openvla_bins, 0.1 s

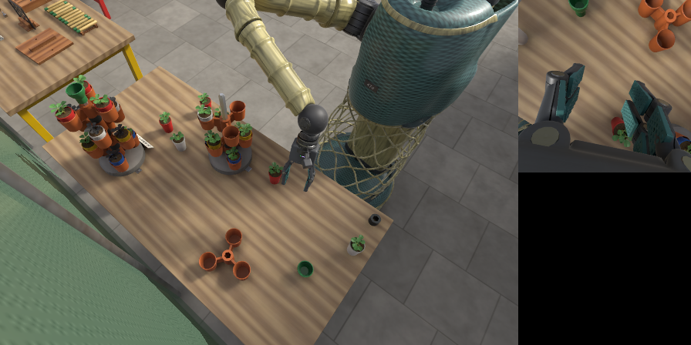R 125 26 1014, -13 77 62, -94 -29 17, 63. Base. Camera 1129, 0 -50 -86

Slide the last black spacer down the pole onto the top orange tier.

145 136 134 122 123 124 144 128 128 128
